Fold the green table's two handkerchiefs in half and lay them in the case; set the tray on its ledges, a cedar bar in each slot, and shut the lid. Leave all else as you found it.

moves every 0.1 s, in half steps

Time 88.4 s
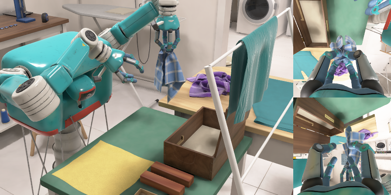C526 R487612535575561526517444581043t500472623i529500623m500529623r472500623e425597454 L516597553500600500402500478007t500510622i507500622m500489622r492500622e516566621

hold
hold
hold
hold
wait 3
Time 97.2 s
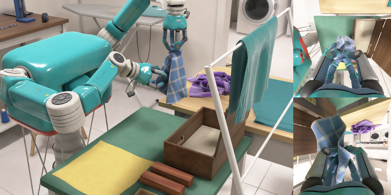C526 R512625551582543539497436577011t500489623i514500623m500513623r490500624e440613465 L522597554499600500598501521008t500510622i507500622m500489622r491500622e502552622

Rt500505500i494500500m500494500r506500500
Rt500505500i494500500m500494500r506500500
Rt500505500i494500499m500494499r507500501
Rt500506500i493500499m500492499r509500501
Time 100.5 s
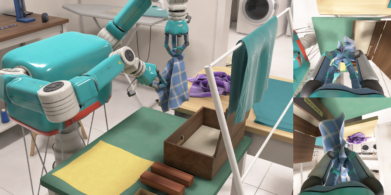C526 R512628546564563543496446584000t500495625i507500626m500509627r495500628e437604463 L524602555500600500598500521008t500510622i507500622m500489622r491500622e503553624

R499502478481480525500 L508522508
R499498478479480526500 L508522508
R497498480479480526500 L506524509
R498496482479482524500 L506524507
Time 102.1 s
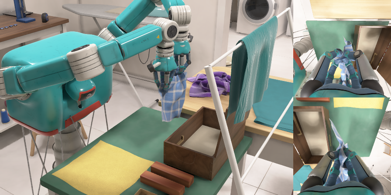C526 R512626532500600501478499598000t500496625i507500626m500509627r494500628e452587494 L527621560500600500598500521008t500510622i507500622m500489622r491500622e509557629

R498496500
L498498500
hold
hold
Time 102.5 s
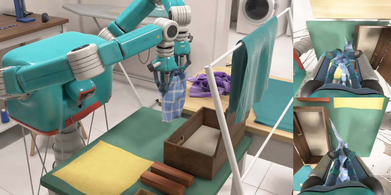C526 R512626532500600500478500598000t500496625i507500626m500509627r494500628e452587495 L527622560500600500598500521008t500510622i507500622m500489622r491500622e509557629

hold
hold
hold
hold
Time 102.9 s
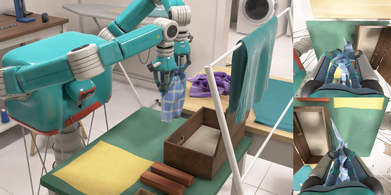C526 R512626532500600500478500598000t500496625i507500626m500509627r494500628e452587494 L527622560500600500598500521008t500510622i507500622m500489622r491500622e509557629

hold
hold
hold
hold
R501502498 L500500498
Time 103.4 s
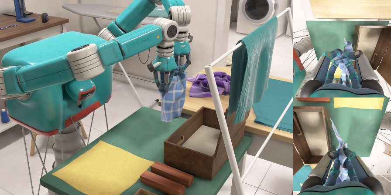C526 R512626532500600500478500598000t500496625i507500626m500509627r494500628e452587494 L527622560500600500598500521008t500510622i507500622m500489622r491500622e509557629

R505510495 L502504493
R508522490 L507510486
R509530485e502512493 L509514479
R512538481 L508518475
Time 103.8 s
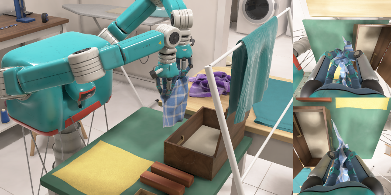C526 R514632529500600500478500598000t500496625i507500626m500509627r494500628e452589494 L529625557500600500598500521008t500510622i507500622m500489622r491500622e510558626

R512540481498500499500 L508522473
R509544485 L504526481
R500544492500500500500 L495530489
R492542500 L485534499
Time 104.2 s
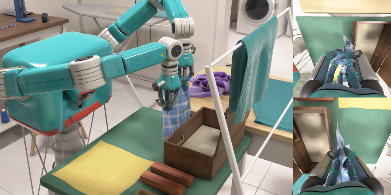C526 R516642526500600500478500598000t500496625i507500626m500509627r494500628e453594491 L529631553500600500598500521008t500510622i507500622m500489622r491500622e511561621

R485542506 L477536508
R480540511 L471538515
R476538512e496512483 L468540520
R474536512 L466538521
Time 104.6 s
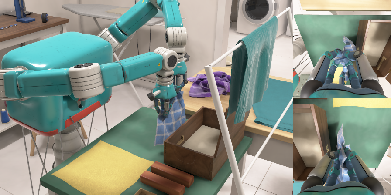C526 R512651528500600499478501598000t500496625i507500626m500509627r494500628e452598487 L523641556500600500598500521008t500510622i507500622m500489622r491500622e512562623

R475532514 L464536521e495494505
R475530516 L463534524
R475528516 L463534524
R475526514 L463534524
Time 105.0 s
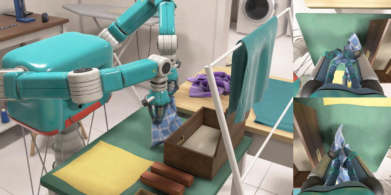C526 R507658532500600500479501598000t500496625i507500626m500509627r494500628e452601484 L515649561500600500598500521008t500510622i507500622m500489622r491500622e511561624

R475524514 L463534524
R475524516 L463532524502500501500
R475524516 L463530524
R477520516 L464530521503500503500
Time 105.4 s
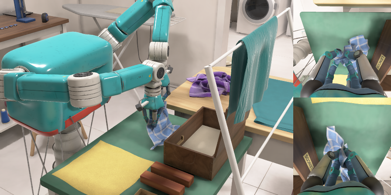C526 R501664535500600499479501598000t500496625i507500626m500509627r494500628e451604483 L507656565499600501598501521008t500510622i507500622m500489622r491500622e511560623

R479516515 L464528521503500503500
R479514515 L464526521503500505500
R479512513 L466524521504500507500
R481512513 L468526520504500507500
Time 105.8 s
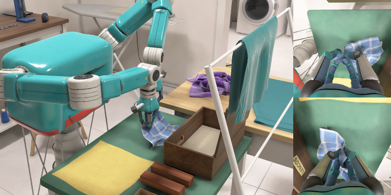C526 R497667538500600500478501598000t500496625i507500626m500509627r494500628e451606482 L500663570495600504598504521008t500510622i507500622m500489622r491500622e511561622

R482512513e500502500 L471526517503500505500
R488514511e500500502 L479524513503500505500
R495514505 L485524508
R502514501 L493524504
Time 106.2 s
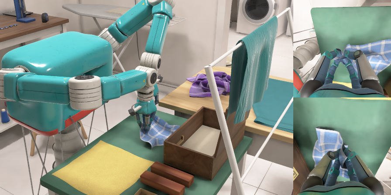C526 R496671539500600500478500598000t500496625i507500626m500509627r494500628e452606482 L496669572492599506597507521008t500510622i507500622m500489622r491500622e512563618

R507516496 L500522500
R509516496 L506522499
R509516496 L507522496
R509514496 L505518497
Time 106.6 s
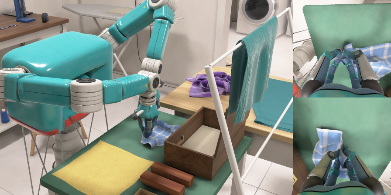C526 R497675538500600500479500598000t500496625i507500626m500509627r494500628e452609483 L497673572492599505597507521008t500510622i507500622m500489622r491500622e514566615

R507512496 L503514497
R506508499 L501510498
R504504499 L502506500
R502500500
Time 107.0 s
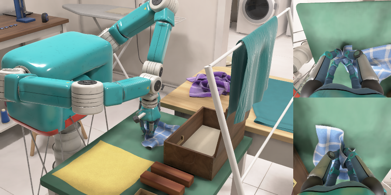C526 R499677538500600500479500598000t500496625i507500626m500509627r494500628e453611484 L498676571492600505597507521008t500510622i507500622m500489622r491500622e514568613

hold
R498498500 L498498500
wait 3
R498496500t500522484i468500474m500465473r537500473 L498496500t500484489i477500482m500524483r525500482
R498494500t500502495i490500490m500487489r516500489 L498494500t500500497i496500494m500506494r505500494
Rt500478499i520500497m500517496r491500496 L500494502t500519501i520500501m500483501r481500501
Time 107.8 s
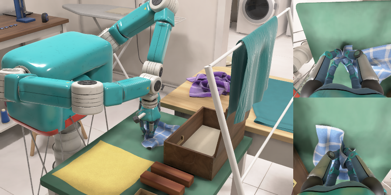C526 R499677538500600500478500598001t500495624i507500626m500509627r494500628e453611483 L498676571492600505597507521009t500511622i508500622m500489622r491500622e514568613

R498494500t500468499i530500497m500527496r469500497 L500494502t500526501i529500501m500475501r472500501
R498490500t500469499i532500498m500530497r465500495 L500490502500500502500t500527502i532500502m500471502r470500502
R496484501t500482499i521500499m500521499r471500497 L500484502t500513500i518500501m500483501r482500501
R494474499t500495500i508500500m500509500r487500498 L501478504500500500500t500504500m500493500r493500500
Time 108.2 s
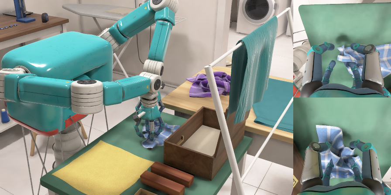C526 R499675538500600500478500598059t500463623i536500623m500535623r466500623e452610483 L498675571491599506597508522061t500538623i536500623m500463623r465500623e515567615

R491466498m500502500r497500500 L503470505t500499500i501500500
R487460497t500502500i497500500m500497500r503500500 L503462505m500501500
R487458499t500510498i484500497m500484497r516500497 L504460507500500498500
R487460499t500500499i499500500m500499500r500500501 L505462505
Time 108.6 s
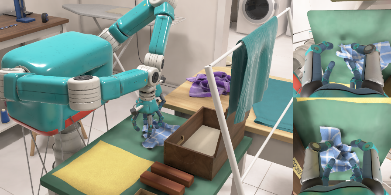C526 R497668537500600500478500598055t500465623i534500622m500534622r467500622e451606481 L499668572492600505597507521061t500537623i537500623m500463623r463500623e514564620

R489464498t500498500i503500501r497500501 L505468505
R493474498 L503476503
R494482499m500504501 L500484502
L500490502
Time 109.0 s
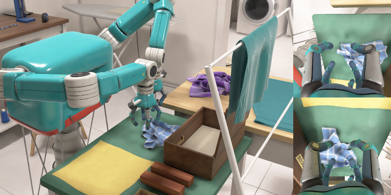C526 R495663536500600500478500598058t500464623i536500623m500535623r465500623e450603480 L500663573492600505597507521060t500537623i537500623m500463623r463500623e513562624

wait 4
L498498500
hold
L498500500
hold
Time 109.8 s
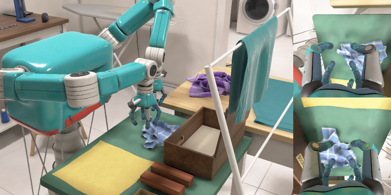C526 R495662537500600500478500598060t500463623i536500623m500537623r464500623e450602480 L500662573492600505597507521060t500537623i537500623m500463623r463500623e513562624

hold
hold
R499498502t500504500i495500500m500495500r505500500 L498498500498500499500t500495500i495500500m500505500r505500500
R499500504502500500500 L496498501
R498502507t500504500i495500500m500495500 L496500501498500499500t500495500r505500500
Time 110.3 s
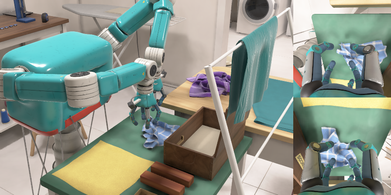C526 R495662537500600500478500598056t500465623i535500623m500535623r466500623e450603480 L500663573492600504597506521056t500535623i535500623m500465623r465500623e513562624

R496504507501500498500t500504500i494500500m500495500r505500500 L494504499495500497500t500495500i496500500m500505500r505500500
R494506510501500498500t500504500i494500500m500495500r505500500e500498500 L492506500495500497500t500495500i496500500m500505500r505500500
R495506512504500499500t500504500i494500500m500495500r505500500 L492506502495500497500t500495500i496500500r505500500
R495506514504500499500t500504500i494500500m500495500r505500500 L494508499493500496500t500495500i496500500m500505500r505500500
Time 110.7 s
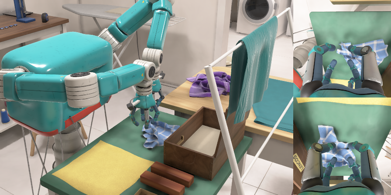C526 R494664539501600502478498598044t500471623i527500623m500528623r472500623e450603480 L499665573494600501598505521043t500528623i530500623m500471623r472500623e512561624

R495506514503500497500t500504500i494500500m500495500r505500500 L494508499493500496500t500495500i496500500m500505500r505500500
R497506511t500504500i494500500m500495500r505500500 L492506500493500498500t500495500i496500500r505500500e507506502
R496506509501500498500t500504500i494500500m500495500r505500500 L494504499496500499500t500495500i496500500m500505500r505500500e512510505
R498504507502500500500t500504500i494500500m500495500r505500500 L496502501496500499500t500495500i496500500m500505500r505500500e505506503
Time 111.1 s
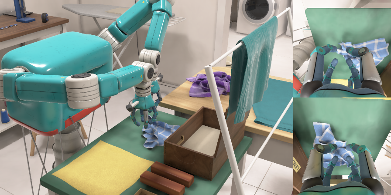C526 R494666541503600504478497598034t500475623i521500624m500523623r477500623e450604481 L498666572496600496598504521032t500522623i526500623m500476623r477500623e513562624

R497502505502500500500t500504500i494500500m500495500r505500500 L496500501t500495500i496500500m500505500r505500500e500500498
Rt500504501i494500500m500495500r505500500 Lt500495500i496500500m500505500r505500500e500500498
Rt500504501i494500500m500494500r505500500 L498498500t500495500i496500500m500505500r505500500
Rt500505500i494500500m500494500r505500500 Lt500495500i496500500m500505500r505500500
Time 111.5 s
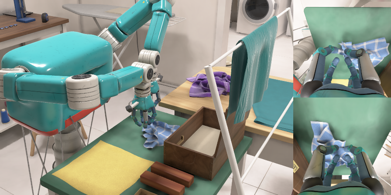C526 R494667542503600505478496598024t500480624i514500624m500517623r483500623e450605481 L497667572497600495598504521021t500516623i521500623m500482623r482500623e513562624

Rt500506500i494500500m500494500r505500500 Lt500495500i496500500m500505500r505500500
Rt500506500i493500500m500494500r505500500 Lt500495500i496500500m500505500r505500500
R500500500t500505500i493500499m500494500r505500500 L500502502t500495500i496500500m500505500r505500500
R500506500t500506500i493500499m500494500r506500500 L500508500t500495500i495500500m500505500r506500500
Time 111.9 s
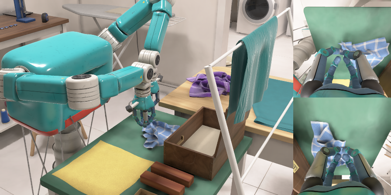C526 R494667542503600505478496598010t500487624i508500624m500511624r488500623e450605480 L498667572497600495598504521009t500510623i517500623m500487623r488500623e513562624

R498516500t500506499m500494499r506500499 L498514500t500495500i495500500m500505500r506500500
R498522500t500506499m500493499r506500499 L498520500t500495500i495500500m500506500r506500500
R499528502t500506500r506500500 L498526500i495500500m500506500r507500499
R500532500t500506500 L500530500500500498500i495500500m500506499
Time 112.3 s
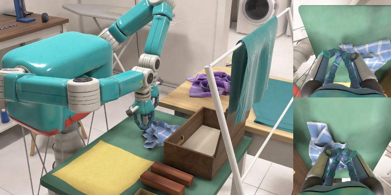C526 R494672542503600505478496598004t500491624i506500625m500508625r492500624e451608481 L497672572497600495598504521000t500506624i512500623m500492624r491500625e514564620

R498530500t500503498i495500497m500493497r504500498 L500530500t500493499i495500500m500508501r509500500
R499526502t500507496i491500495m500489494r509500495 L498526500i494500500m500508501r510500500
R499522502m500489495 L498520500i493500499m500509499
R500516500t500508496i489500496m500486495r510500495 L500512500i492500500
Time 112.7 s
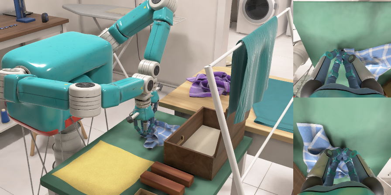C526 R494678542503600505478496598002t500492624i506500624m500508625r494500624e451612481 L498678572498600495598503521000t500504626i509500625m500493628r492500628e514566615

R500510500t500516491i474500489m500474487r521500487 L500504502502498500500i490500500
Rt500523484i463500477m500464475r531500475 L500498502i489500499
R500508500t500524482i460500471m500461470r532500472 Lt500488493i484500490m500517492r519500491
R500506500i460500469 L500500502t500479486i473500478m500531481r532500481
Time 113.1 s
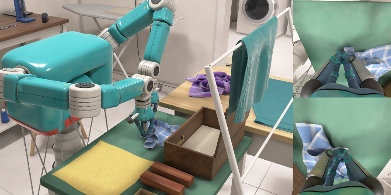C526 R494678542503600505478496598000t500494624i503500627m500506627r495500623e451612481 L498678572498600496598503522000t500504626i507500628m500494628r493500628e514567614

Rr531500473 Lt500472479i464500466m500541469r543500468
Rt500523483m500461469r531500474 Lm500541468r543500467
Li465500469r542500468
R500504498 L500500500r542500468
hold
R496504499 L499500502
